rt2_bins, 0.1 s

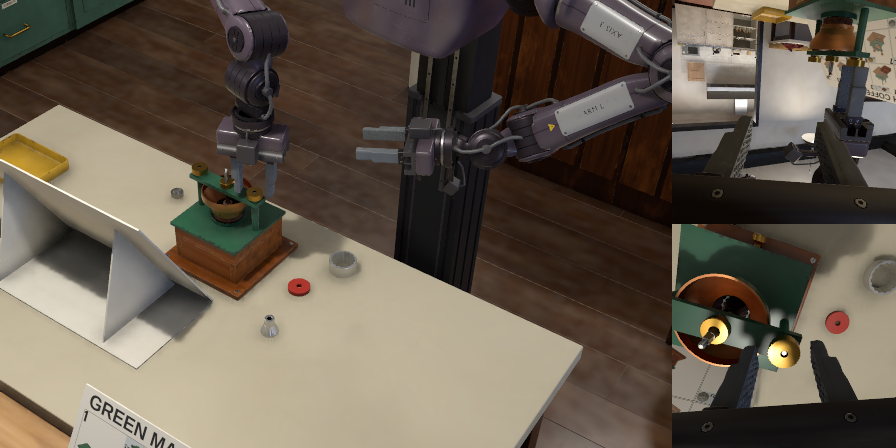R 461 -16 184, 0 0 -100, -48 88 0, 44. L 283 81 229, 48 -87 -12, 88 48 0, 53. Base. Camera 1402 938 1200, -60 -49 -63, -65 76 3

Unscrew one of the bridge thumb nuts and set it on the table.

0 128 127 126 128 128 128 154 128 128 128 128 128 128 133 128 128 128
